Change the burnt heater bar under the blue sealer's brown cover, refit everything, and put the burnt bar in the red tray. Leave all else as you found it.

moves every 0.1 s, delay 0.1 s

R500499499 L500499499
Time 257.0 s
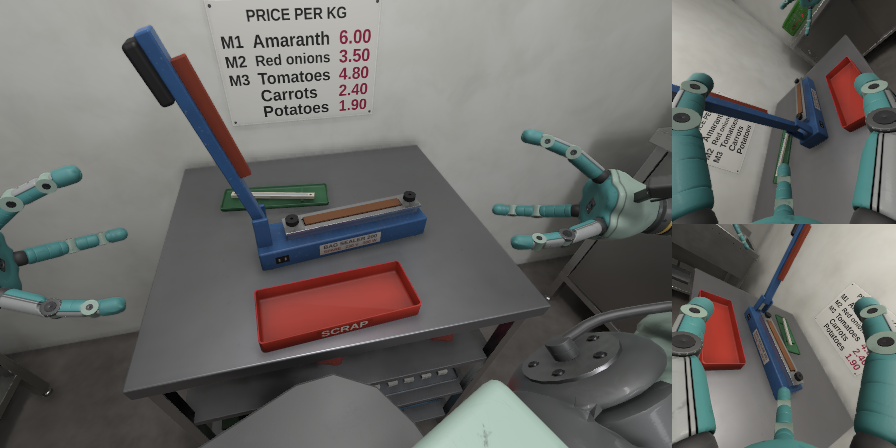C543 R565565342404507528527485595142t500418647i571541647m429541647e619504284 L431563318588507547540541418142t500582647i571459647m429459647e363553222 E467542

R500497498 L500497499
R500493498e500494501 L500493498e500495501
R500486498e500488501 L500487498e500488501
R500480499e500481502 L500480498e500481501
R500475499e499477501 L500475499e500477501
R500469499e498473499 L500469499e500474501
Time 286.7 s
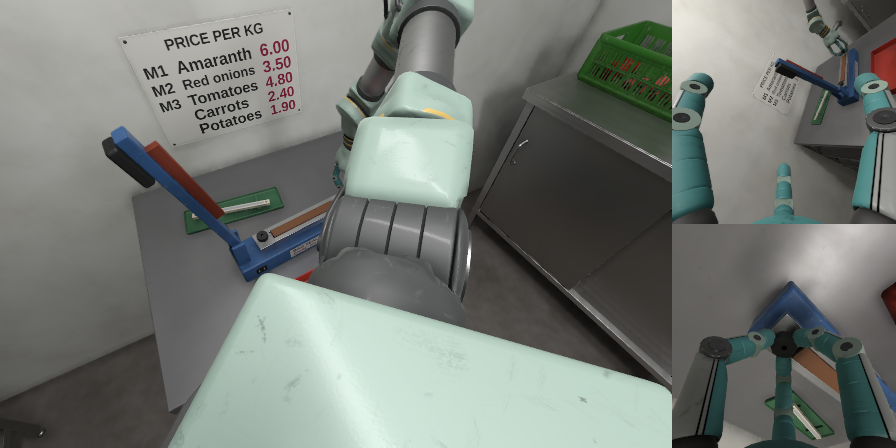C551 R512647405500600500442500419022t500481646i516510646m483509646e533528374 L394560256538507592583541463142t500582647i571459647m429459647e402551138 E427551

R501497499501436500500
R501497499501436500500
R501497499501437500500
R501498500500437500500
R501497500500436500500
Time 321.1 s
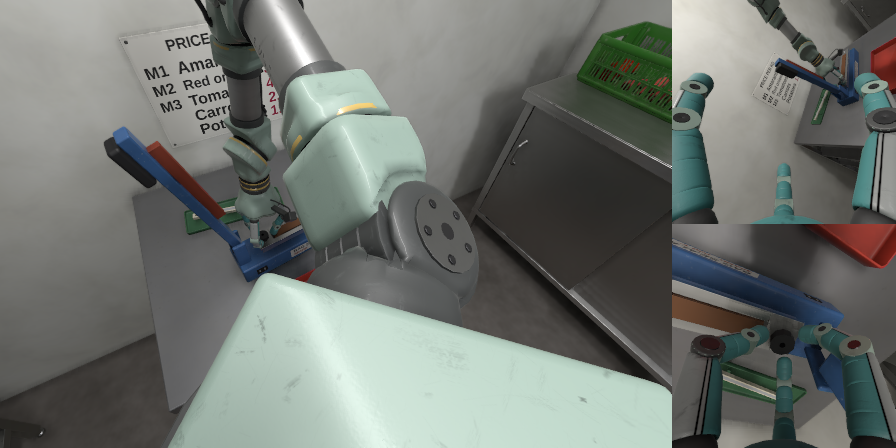C551 R457646366492600495407491464034t500475647i522512647m478513646e474518364 L394561256538507592583541463142t500582647i571459647m429459647e403551138 E427551

R501501499498527499500t500505500i496498500m504498500
Ri497498500m503498500
R501499499t500501499i498499499m501499499
R501499499500500500500t500504498i494496497m506496497
Rt500508496i489494494m510493494
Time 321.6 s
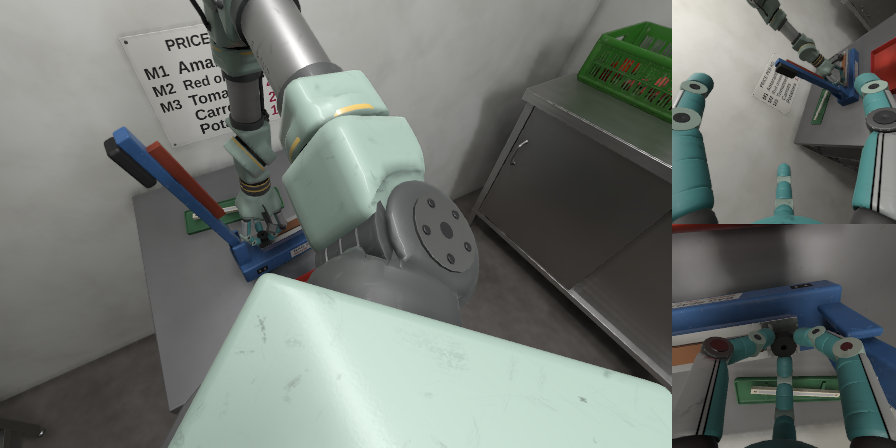C551 R457647366492600495400492504024t500481646i517510646m482511646e474518364 L394561256538507592583541463142t500582647i571459647m429459647e403551138 E427551

R501499499500498500500
R501498499501486501500m510493495
R502498499502471501500
R502498499504456502500
R502498499505446503500
R502498499505441503500
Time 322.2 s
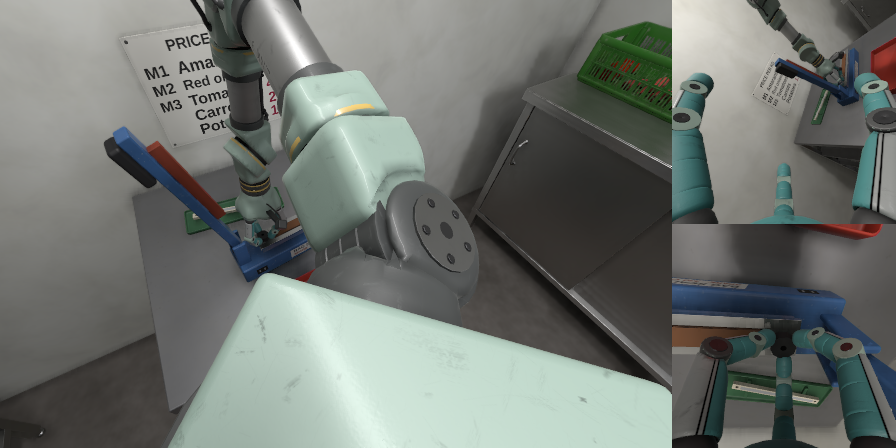C551 R457647366493600495404491475022t500482646i515510646m482510646e474519364 L394561256538507592583541463142t500582647i571459647m429459647e403551138 E427551

R502498499505439503500
R501498499505439503500t500508496i491492495m513494494
R501498499505439503500t500508497i492493496
R501498499504439503500t500509496i491492495m514494493
R501498499504439503500t500508497i493494497m512496495
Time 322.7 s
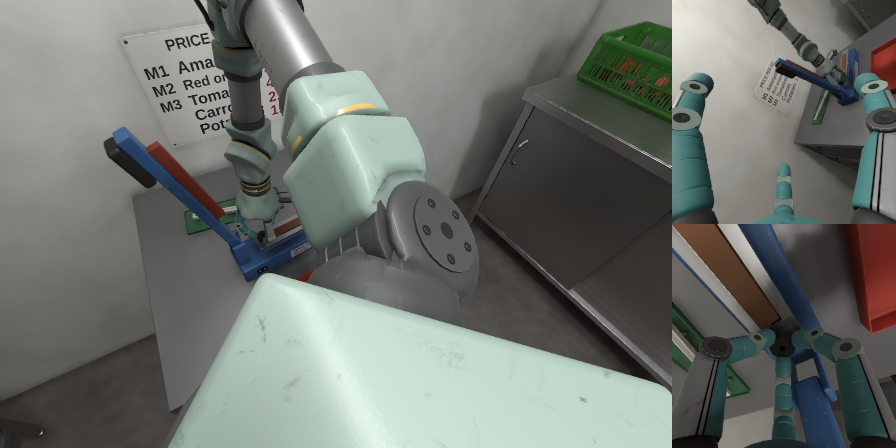C551 R457647366493600495475493403022t500481646i515509645m482510646e475519365 L394561256538507592583541463142t500582647i571459647m429459647e403551138 E427551

R501498499505439504500i494495497m511496495e512504507
R501498498505439504500t500510496i492494496m513495494
R501498498505439504500t500511495i490493495m514494493
R500498498505439503500t500513494i489493494m515493492
R500498498505439504500
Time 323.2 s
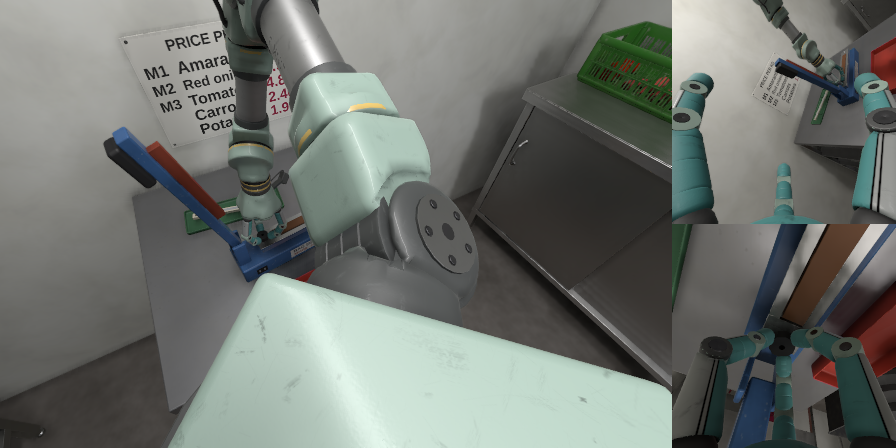C551 R457647367493600495558500418022t500480646i515508645m483510646e480520367 L394561256538507592583541463142t500582647i571459647m429459647e403551138 E427551

R500498498505439504500m514493493
R500498497505439504500
R500498497505439503500
R500497497505439503500
R500497497504440503500t500510495i491495496m509494495
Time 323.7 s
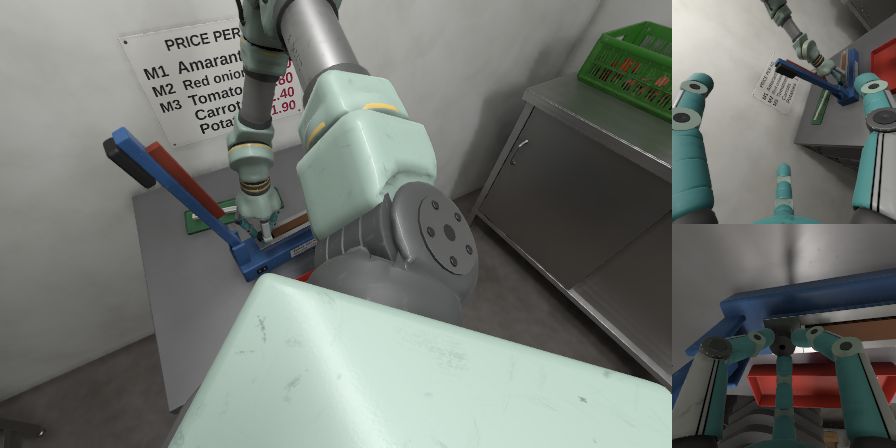C551 R457647367493600495600507501021t500481646i516508645m484510645e486522370 L394561256538507592583541463142t500582647i571459647m429459647e402551138 E427551

R501498497504446503500t500503499i497498499m503498499
R501498497503456503500t500499500i500501500m499500500
R501498497502472502500t500498500i501501500m498501500
R501498497500490501500t500497500i502501500m497501500
R501496497499511500500t500496500i502500499m497502500
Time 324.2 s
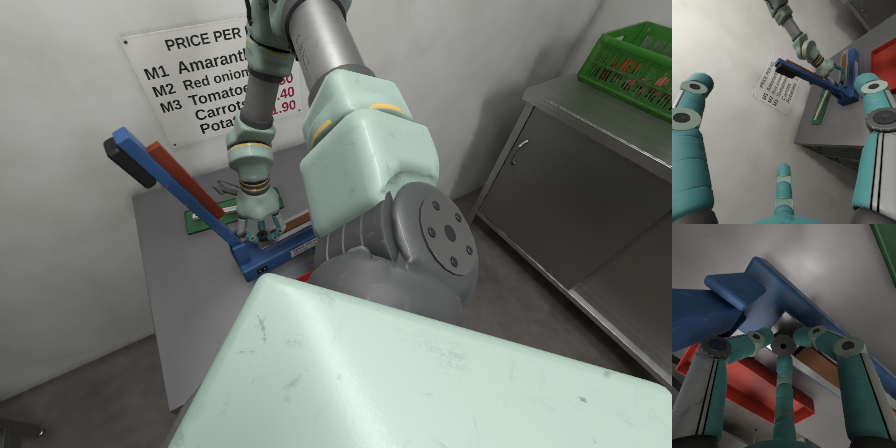C551 R457647367493600495569509572026t500479647i518510646m483511645e489523372 L394561256538507592583541463142t500582647i571459647m429459647e402551138 E427551

R501495498498528499500m498501500
R501495498497544498500i501499499
R501496498496554497500e495498498
R502497498495560497500t500499500i502502501m499500501e492498497
R502498499495561497500m498501501
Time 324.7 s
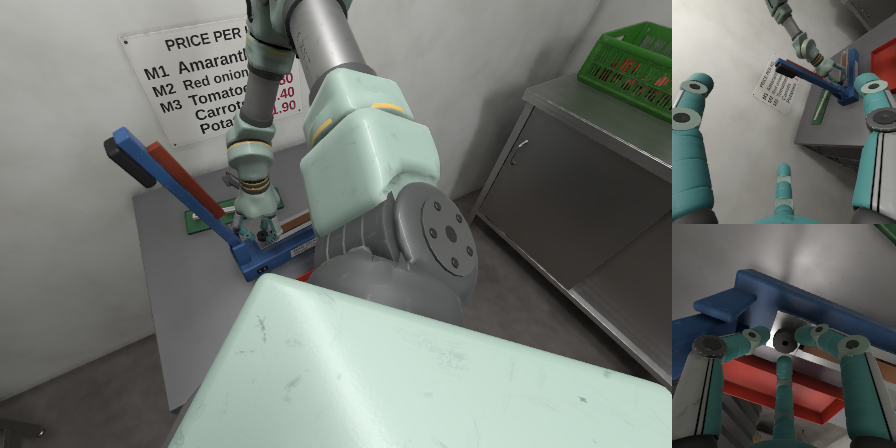C551 R457645367492600495594509533031t500475647i520510645m480512645e489521371 L394561256538507592583541463142t500582647i571459647m429459647e402551138 E427551

R502499499495561497500m498501501
R501499499495561497500i501502501e486497494
R501499498495561497500i501501501
R501499499495561497500m499500500
R501498498495561496500
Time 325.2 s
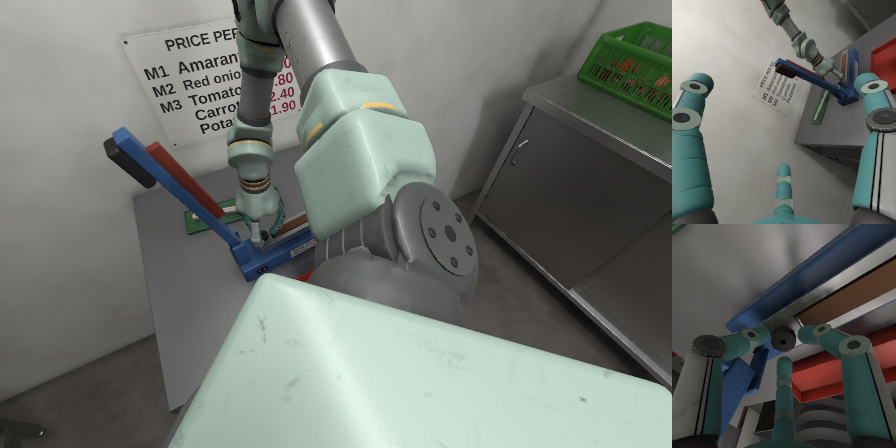C551 R457645367492600495581503441034t500474647i522513646m479513646e484519369 L394561256538507592583541463142t500582647i571459647m429459647e402551138 E427551

R501498499495562496500
R501498499496561497500
R501499499496561497500
R501499498495561497500
R501499498495561497500
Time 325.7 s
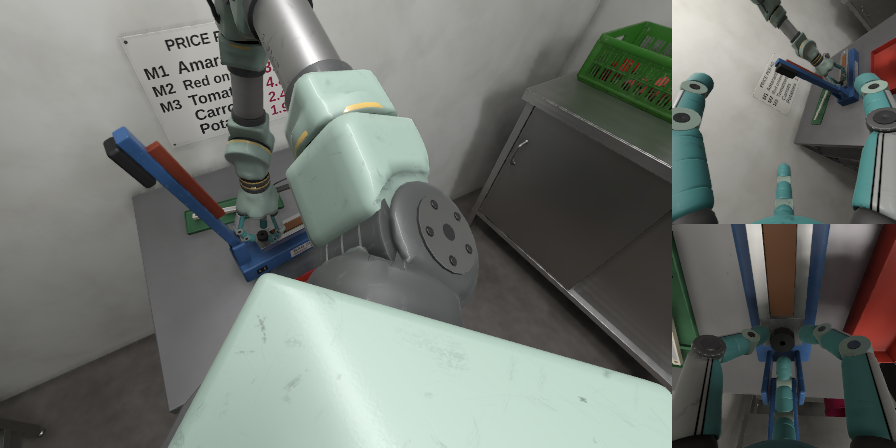C551 R457645367492600495488494401035t500474647i522513647m478513646e476517365 L394560256538507592583541463142t500582647i571459647m429459647e402551138 E427551

R501499499495561497500
R501499500495560497500
R501500500495561497500
R501501499495559497500t500504500i496498500m503498500
R501502499496553497500t500505500i495497500m504498500
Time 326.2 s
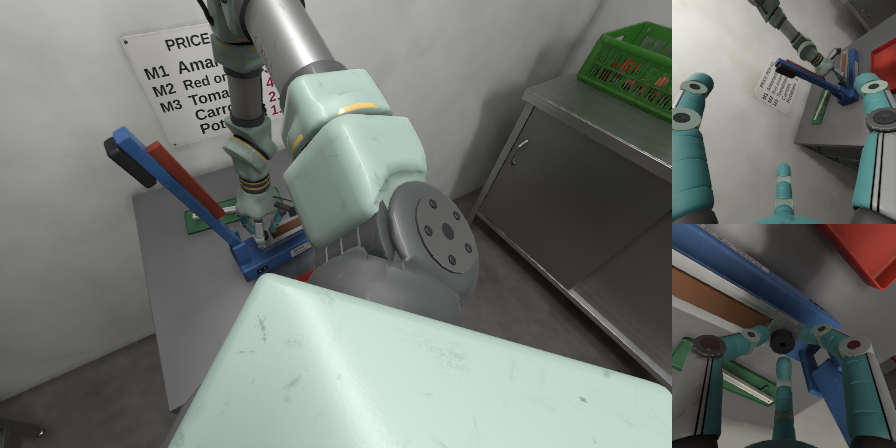C551 R457645367492600495416491446035t500474647i522513647m478513646e475517364 L394560256538507592583541463142t500582647i571459647m429459647e403551138 E427551

R501502499497544498500t500505500
R500501499498527499500t500505500i496498500m504498500
R501500499t500501499i498499499m501499499
R501499499500503500500t500504498i493496497m506496497
Rt500508496i489494494m510493495
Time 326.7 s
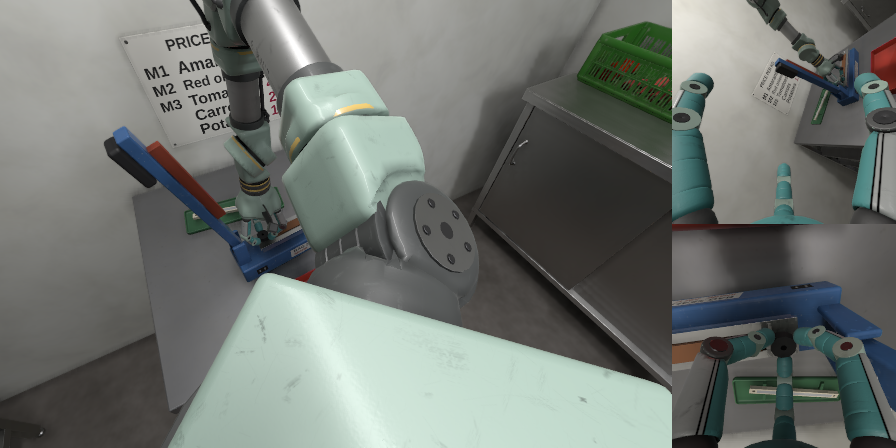C551 R457647366492600495400492503025t500480646i517510647m482512646e474518364 L394561256538507592583541463142t500582647i571459647m429459647e403551138 E427551

Rm510493495
R501499499500497500500t500508496i488493493m512492494
R502499499501485501500t500510495i485492492m515490492
R502498499502471501500t500511495
R502498499503456502500
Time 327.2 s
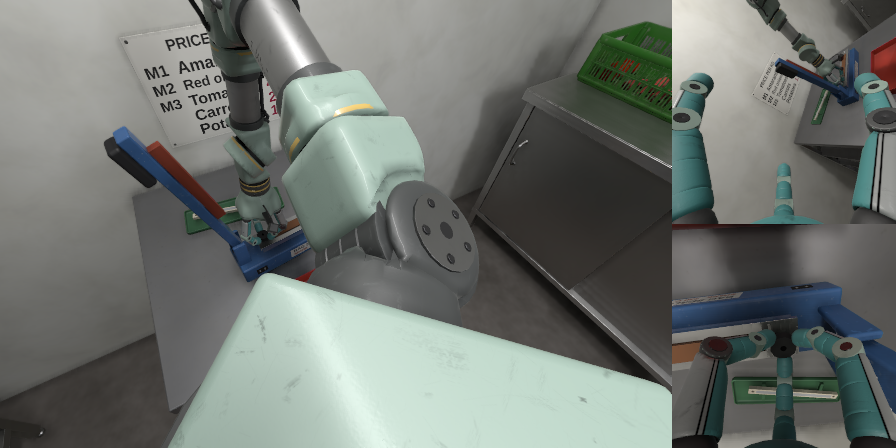C551 R457647366492600495400492498022t500482645i515509646m482511646e474519364 L394561256538507592583541463142t500582647i571459647m429459647e403551138 E427551

R502498499504447503500i486491492m516491492
R502498499505441503500
R501498499505440503500t500511495i485490491m518491491
R501498499505439503500t500513494i483489490m520490489
R500498500505439504500t500512494i486490491m519491490e508503505
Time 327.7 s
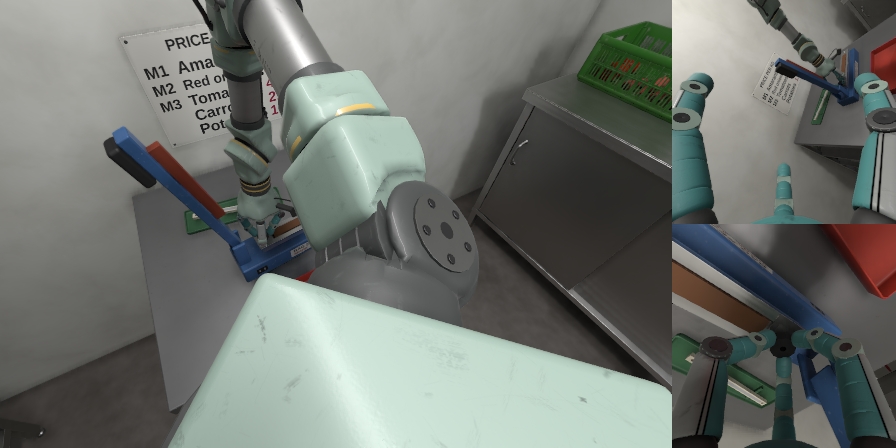C551 R457647366493600495433491426021t500482645i514509645m482510646e474518364 L394560256538507592583541463142t500582647i571459647m429459647e403551138 E427551

R500498499505439504500i487491492
R500498499505440504500t500514494i484490491m520490489
R500498499505439503500t500512494i486491492m519492490
R499498499505439503500t500514493i484490491m520491489
R499498498505439504500t500517491i482489489m522490487
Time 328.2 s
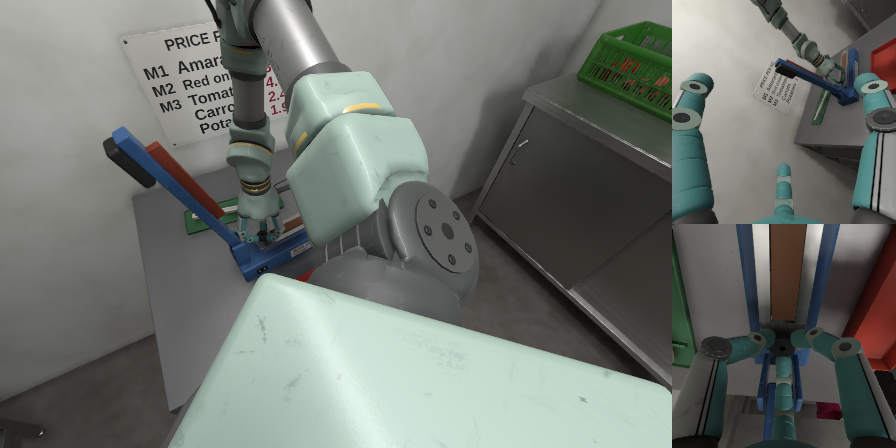C551 R457647367493600495523496403021t500481646i514508645m482510646e478519366 L394560256538507592583541463142t500582647i571459647m429459647e402551138 E427551

R499498498505440504500i481489488m523489486
R499498498505440504500
R499498497505439504500t500518491i481489489m521488487
R499498497504439504500
R499498497504439504500
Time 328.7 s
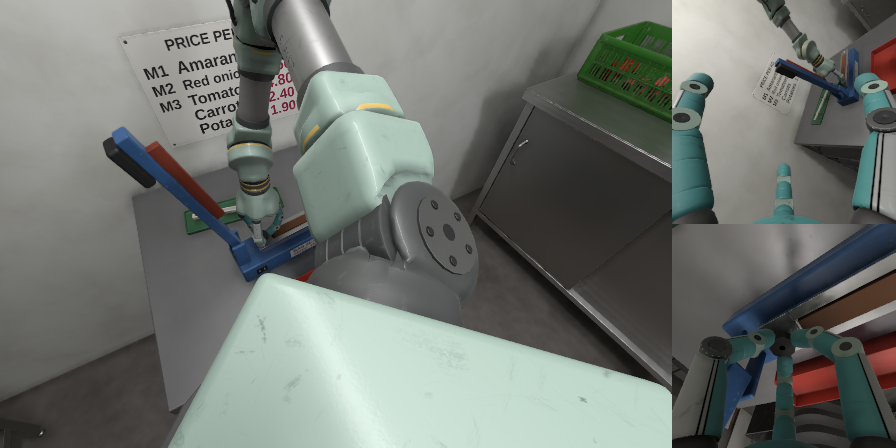C551 R457647367493600495596506472020t500481646i515508645m484510645e485521370 L394560256538507592583541463142t500582647i571459647m429459647e402551138 E427551

R499497497504439504500
R500497496505440504500
R500498496504447503500
R500498496503456503500
R500499496502473502500t500517491i479489488m518486488
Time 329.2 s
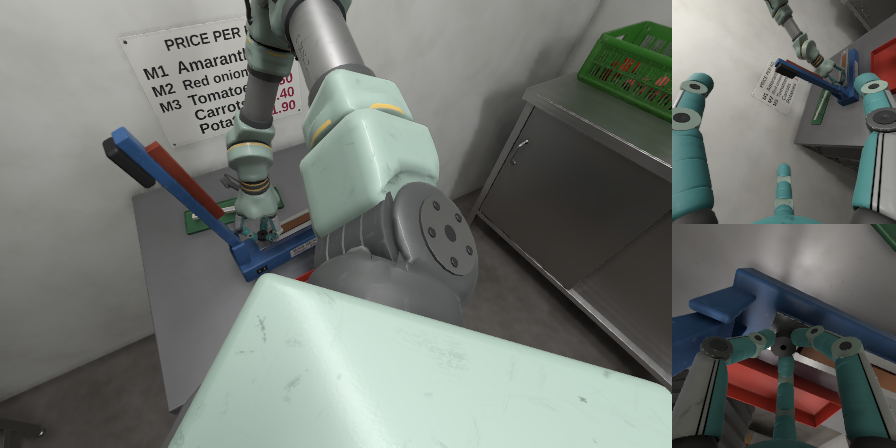C551 R456646367493600495584509553020t500482646i516508645m485511645e489522371 L394560256538507592583541463142t500582647i571459647m429459647e402551138 E427551

hold
hold
hold
R500498497
R500497497t500516491i480489488m517485488
